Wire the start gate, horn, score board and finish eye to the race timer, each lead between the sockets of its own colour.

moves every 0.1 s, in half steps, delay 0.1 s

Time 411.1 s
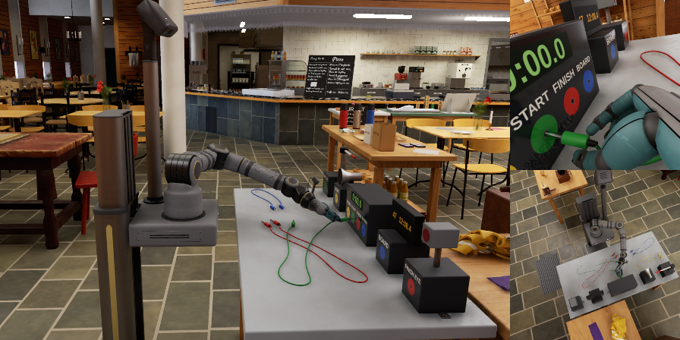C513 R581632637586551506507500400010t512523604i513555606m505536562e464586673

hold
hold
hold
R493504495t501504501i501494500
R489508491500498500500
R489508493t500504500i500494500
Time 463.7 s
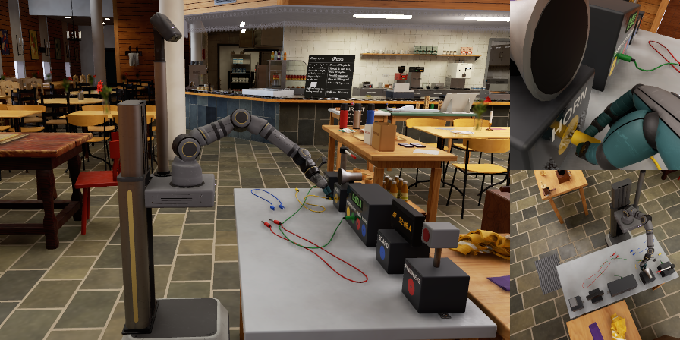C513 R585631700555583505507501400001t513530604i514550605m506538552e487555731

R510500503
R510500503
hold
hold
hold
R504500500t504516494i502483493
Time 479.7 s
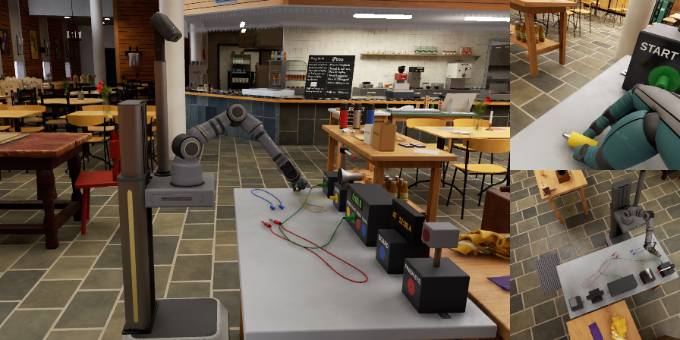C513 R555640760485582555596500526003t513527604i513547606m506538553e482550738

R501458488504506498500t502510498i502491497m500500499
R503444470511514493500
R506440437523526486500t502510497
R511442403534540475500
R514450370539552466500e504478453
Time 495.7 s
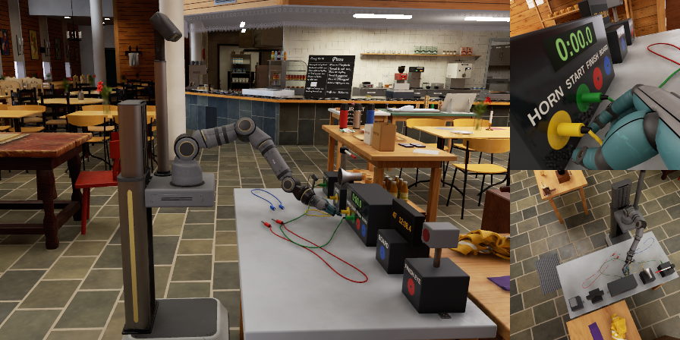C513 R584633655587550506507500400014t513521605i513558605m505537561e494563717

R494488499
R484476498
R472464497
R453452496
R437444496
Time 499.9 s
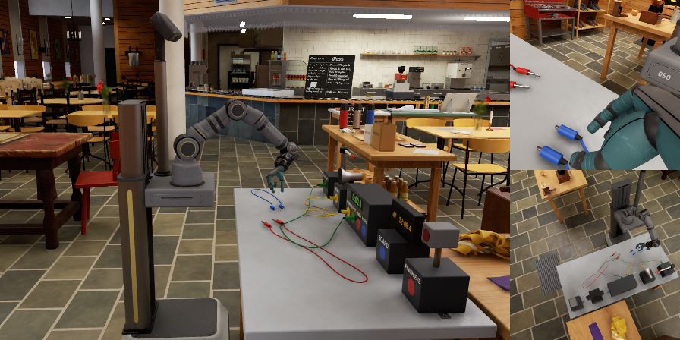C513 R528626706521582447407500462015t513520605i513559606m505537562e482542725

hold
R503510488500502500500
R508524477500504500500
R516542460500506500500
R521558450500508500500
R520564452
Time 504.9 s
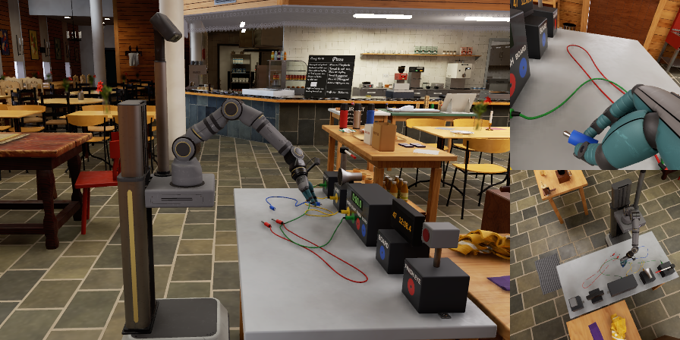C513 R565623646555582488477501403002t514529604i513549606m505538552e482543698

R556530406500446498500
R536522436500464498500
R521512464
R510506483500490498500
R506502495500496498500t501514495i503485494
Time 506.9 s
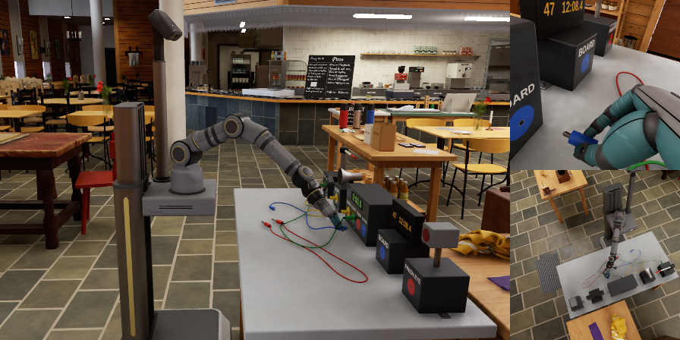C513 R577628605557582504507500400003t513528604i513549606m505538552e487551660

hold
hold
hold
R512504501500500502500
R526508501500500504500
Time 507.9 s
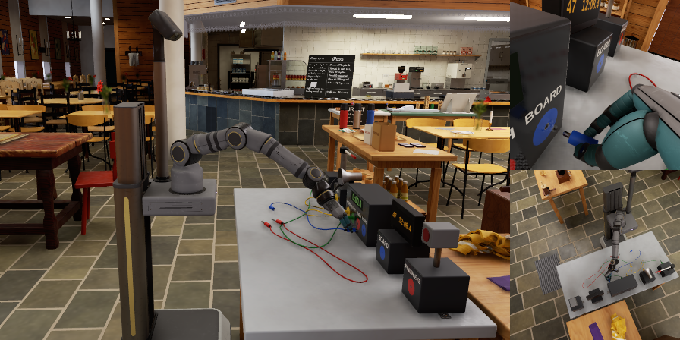C513 R587630605554584504507500400002t513528604i514549606m505538552e490562657

Rt500511497i501489496
Rt500510497i501490497
hold
hold
R504500500t501511497i502489496
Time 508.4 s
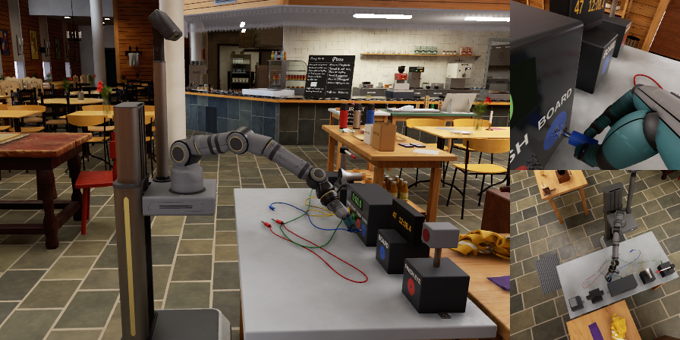C513 R588630605554584504507500400003t513528604i513550606m505538552e491564657

R508500499i502488496
R514500501t501512496
R518500500
R520500502
R521500504
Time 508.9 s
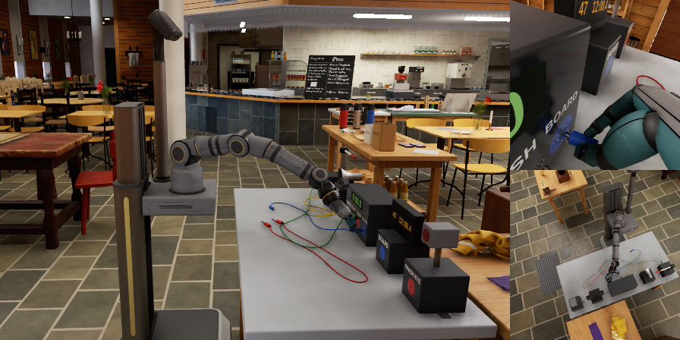C513 R591631605554584504507500400002t513529604i513550606m505538552e492568656

R519500504
Rt503514495i502485494
R513500505t505516495i503482493
Rt507518494i504480492
R509500505t507520492i504478490
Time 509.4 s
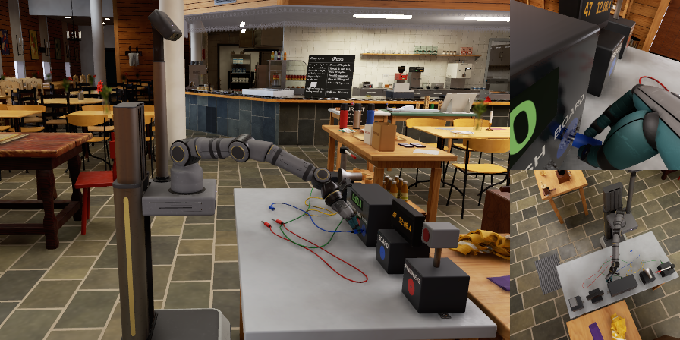C513 R592631605554584504507500400001t509530604i513550606m505538552e492572657

Rt508522491i505476489
Rt508523490i505475488
hold
Rt509523490
R507500507
R507500509
hold
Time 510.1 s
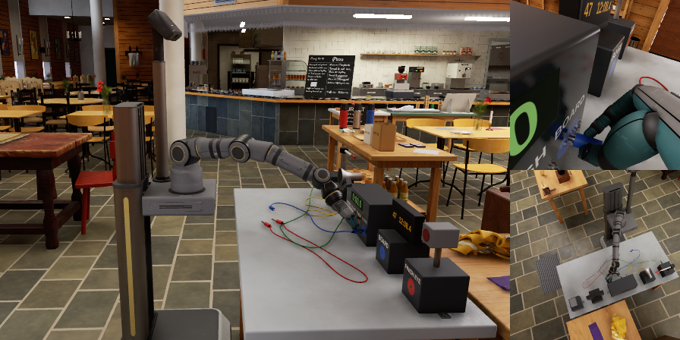C513 R592631605554584504507500400001t509530604i513550606m505538552e493572657

R509500511
hold
hold
hold
R509502509
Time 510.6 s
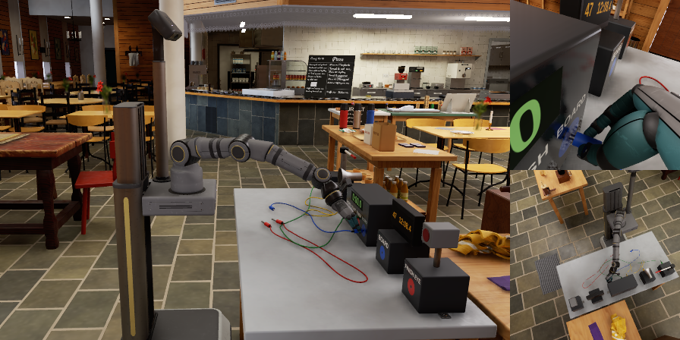C513 R592631606554584503506500400001t510530604i513550606m505538552e493571657

Rt509522490i505476488
R509502511
R509498511
R511498509
R511500507
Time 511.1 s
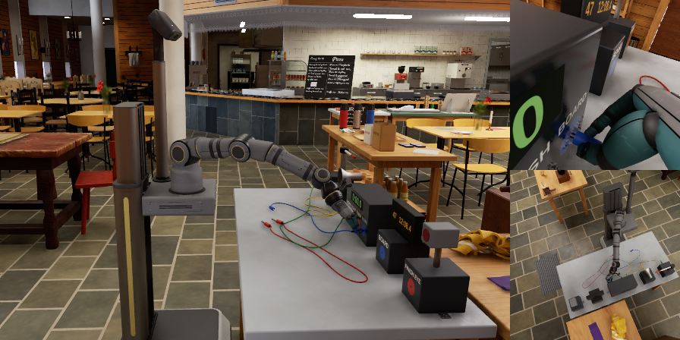C513 R592631606554584503506500400001t512531604i513550606m505538552e493571657

hold
hold
hold
R506500503t506517493i503481492
R502500502t502506498i501493498
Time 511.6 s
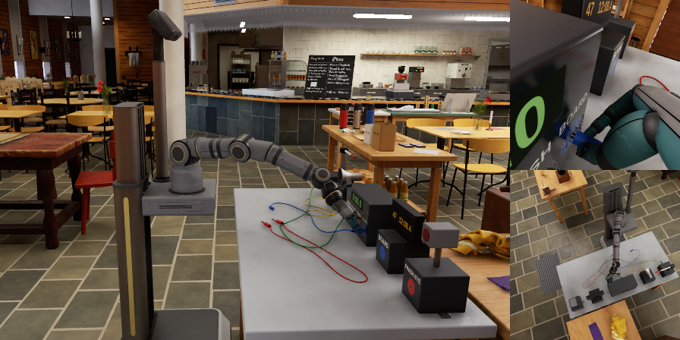C513 R592631606554584503506500400001t512531604i513550606m505538552e493572657

Rt500499500i500501500
Rt500499500i500501500
Rt500498500i500501500
R500502500t500498500i500501500
Rt501495500i500504499m500500501
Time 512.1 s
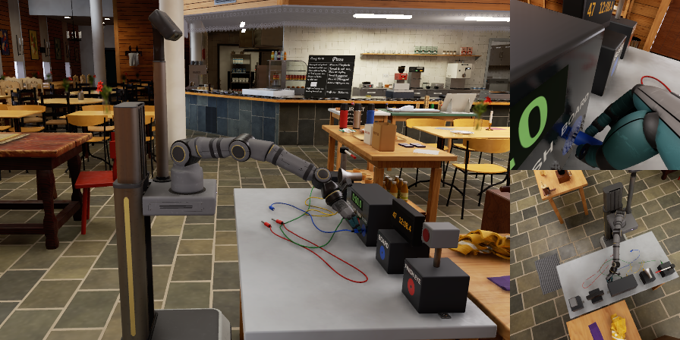C513 R593631607554584504507500400005t512528604i513553606m505538552e493571657

R498500498502500496500m500500502
R492500499500500482500i500502499m500499506
R484502498501500468500t500498501m500497505
R480506500502500466500i500499500m500499506
R478508498505500471500m500501503
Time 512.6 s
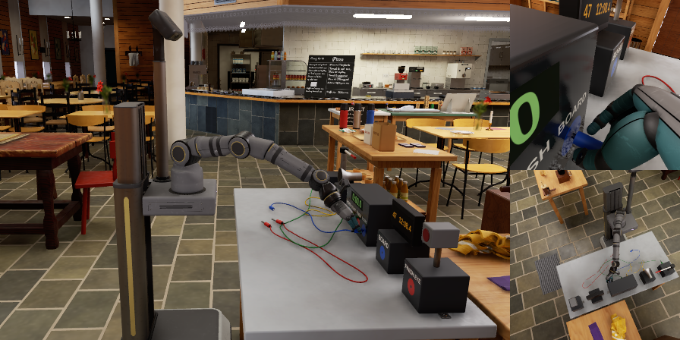C513 R592631606563578503507499400010t512523604i513556605m505536558e492565659

R477524496506500479500m500501503e526498572
R481516494504502481500
R483508494504502483500m500500502
R491486495502502482500
R492480497501502474500e524584598
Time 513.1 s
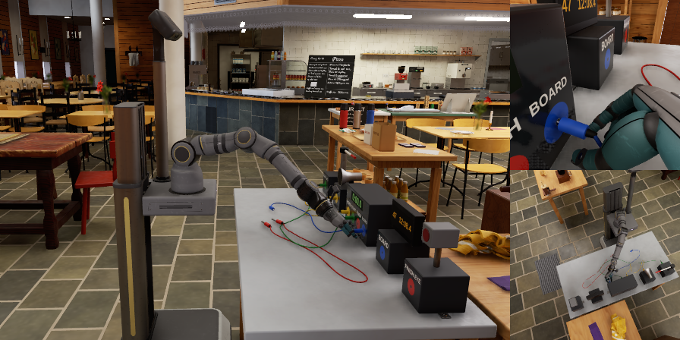C513 R588635606573568506507502400010t512523605i513556605m505536562e498569677

R490484497500500464500
R490486499498498460500
R496482500497498468500e499586550
R498486500e497554528
Re499526510
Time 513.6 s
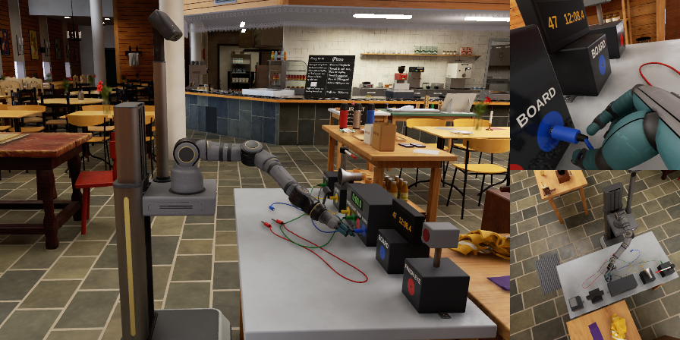C513 R586633605585553507507501400010t512523605i513556605m505536562e500586689

R500498498500500496500
hold
hold
hold
R498502500t500506500i500496500
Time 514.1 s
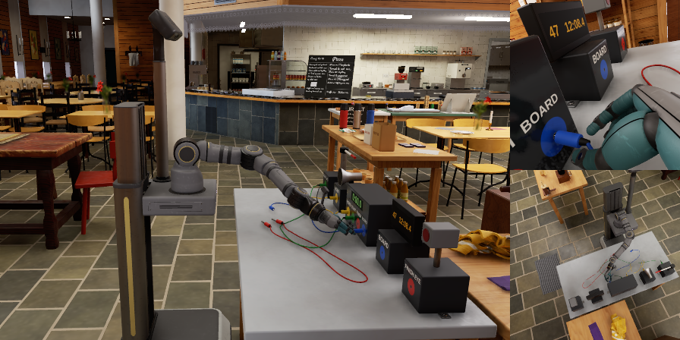C513 R587632605586550507507500400010t512523605i513556605m505536562e500587690

R498504500
R498504500t500506500i500496500
Rt500506499i500495500
R500502498t500506499
Rt500506500i501495500
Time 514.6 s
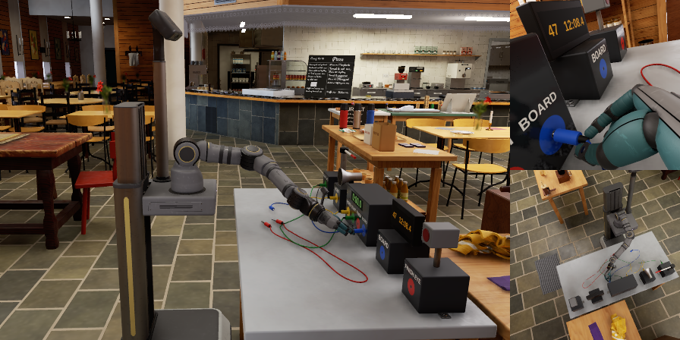C513 R586633606586550506507500400000t513531604i513550605m505537562e500588690

Ri500497500
Rt500505500i500500499
Rt500507499i500500499
Rt500508499
Rt501507498i501494499
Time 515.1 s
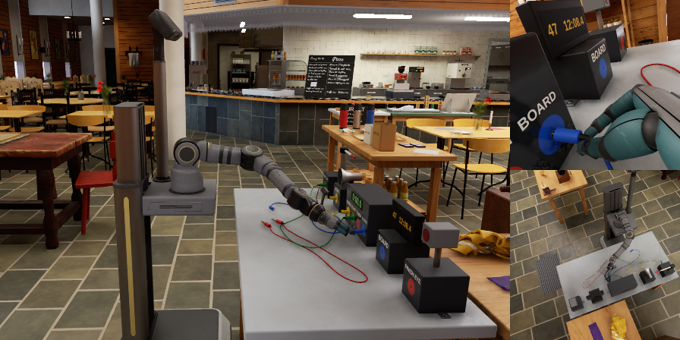C513 R586633606586550506507500400000t512535605i513551606m505537562e500588690

Rt502511496i502488497m500500498
R500498498t502514495i502485496m500500497
R500496500i502485495
R502494500t501513496i502487496m500500497
R504494500
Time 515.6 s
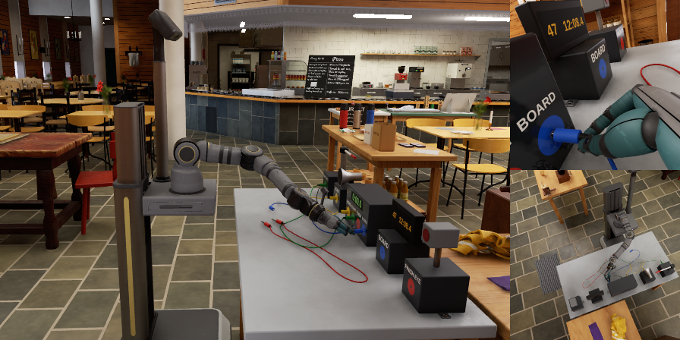C513 R586632605586550506507500400000t512536605i513549606m505537559e500588690

R506494499m500500497
R508496501t502515494i503485494
R508498501500500498500t502517493i503482493m500500497
Rt503519492i504480492
Rt503520492i504478491m500500498
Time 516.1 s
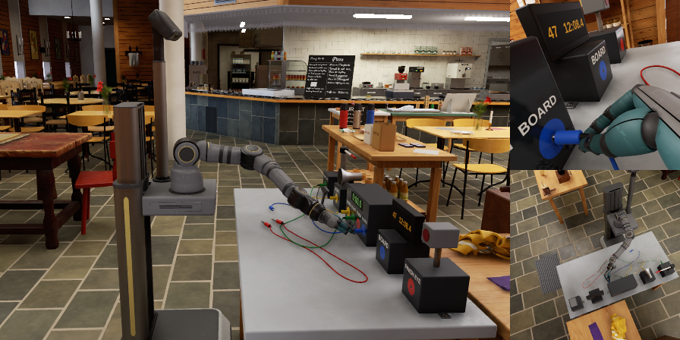C513 R587632605586550506507500400000t512537605i513549606m505537555e500587689

Rt504522490i505477489m500500498
Rt504523490i505476489m500501498
hold
hold
R505500506
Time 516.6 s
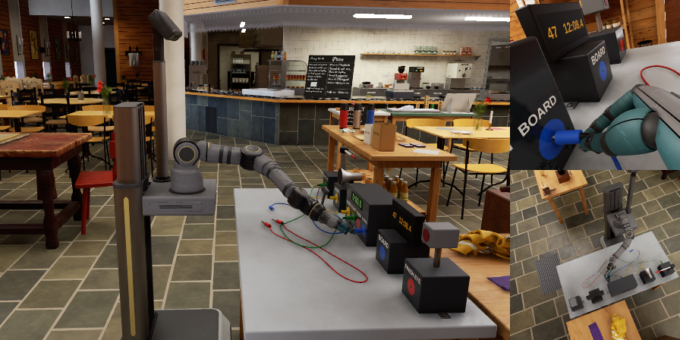C513 R587632605586550506506500400000t511538605i513549606m505538553e500588689

R507500507
R509500511
R513502513
R522502514t504521490
R530502515
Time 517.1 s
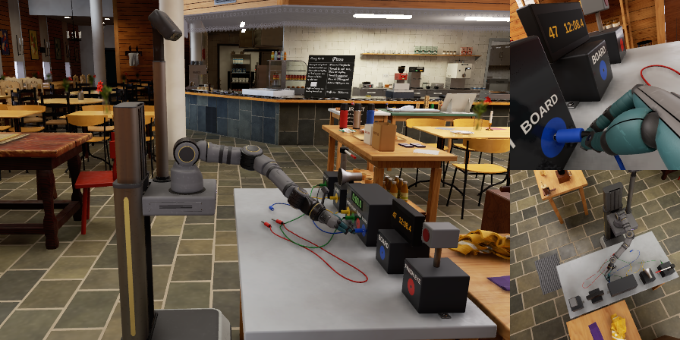C513 R587632606586550505506500400000t511540604i513549606m505538553e500588690

R534500515
R536500514
R536502516
R534504520
R533500523
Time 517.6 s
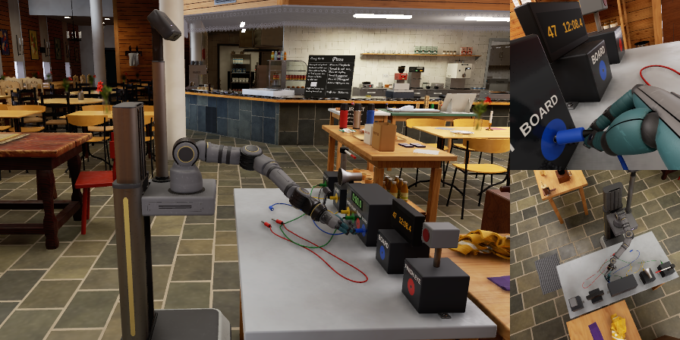C513 R588633605586550504504500400000t510544602i513548605m505538553e500587688

R531496523
R524496516
R509496505t506513493
R498498504
R490498503t507513494
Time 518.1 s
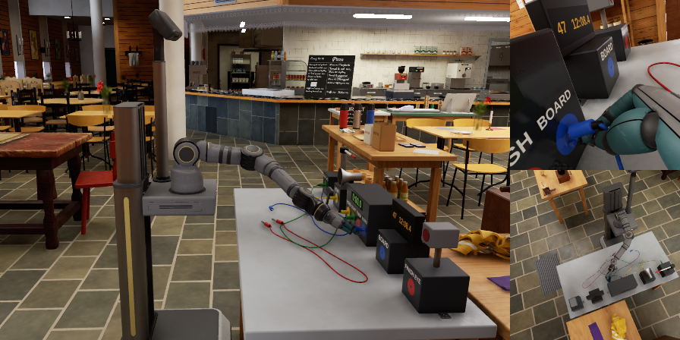C513 R591633607587550505506500400000t507546601i514544604m505538552e500587688

R482496504
R476496502
R480498500
hold
Ri503485492
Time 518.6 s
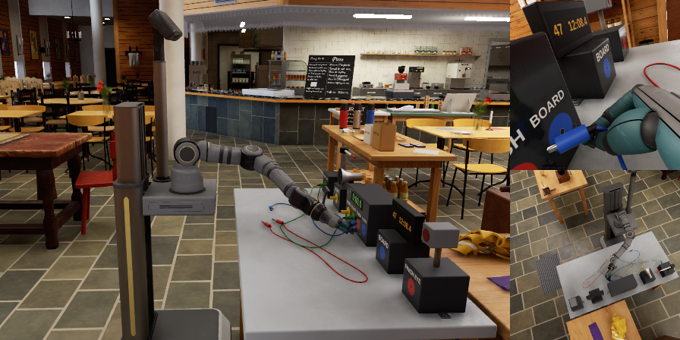C513 R588632607587550506507500400000t507545601i515541603m505538552e500588691

hold
hold
Ri502489494
hold
Rt507510496i501492496m500499501
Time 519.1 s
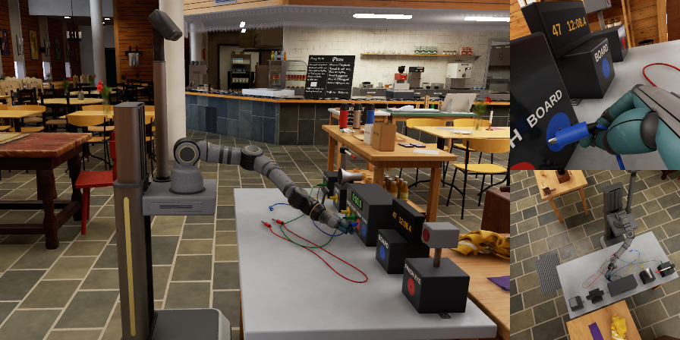C513 R587632607587550506507500400000t507547601i515537602m505538552e500588691

Rt506497500i499502500m500500502
Rt505482503i498514503m500497506
R500500500t505477503i497518503m500499509
Rm500499507
hold
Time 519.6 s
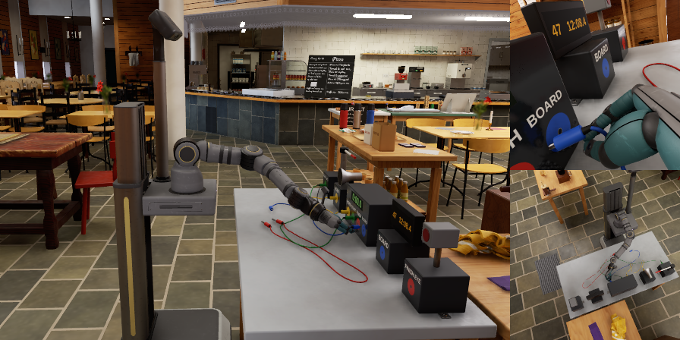C513 R587632607587550506507500400003t511528604i514552605m505536561e500588691

Rm500500502
hold
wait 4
R500498498
R498496498
R496494496
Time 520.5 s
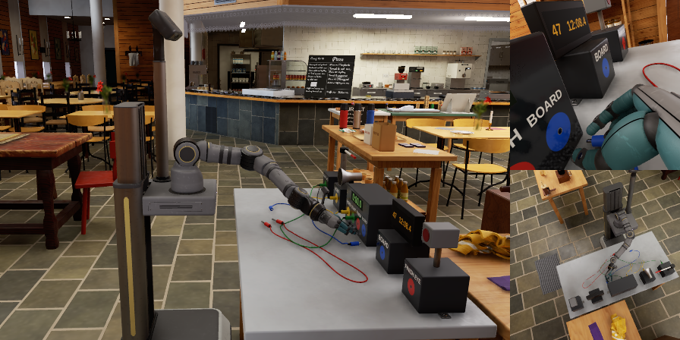C513 R587632607587550506507500400010t513523604i513556605m505536562e500588691

R493496491
R493498489
hold
hold
hold
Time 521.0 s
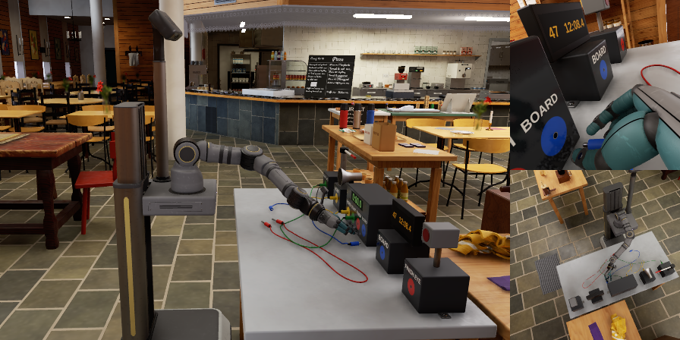C513 R586632606587550506507500400010t513523604i513556605m505536562e500588690

hold
R491486493499500512500t500497500i500503500
R484474486499500524500
R474466479498502538500
R469464475497500549500e494390458
R469464473497500553500e492416461
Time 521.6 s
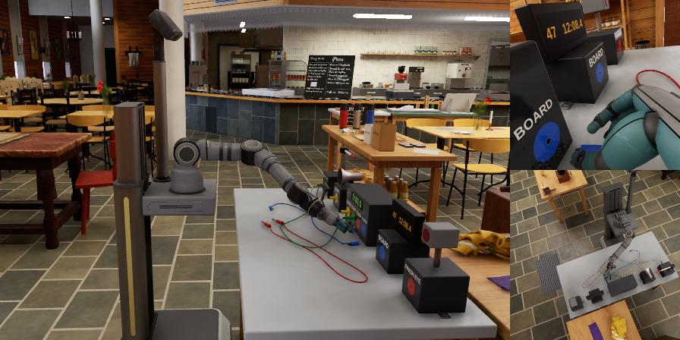C513 R583629603579561505506500400014t513521604i513558605m505536562e500576687

R471472473495498551500e493452469
R471484473495500545500e498486478
R478494480495502533500
R485500488498502518500
hold
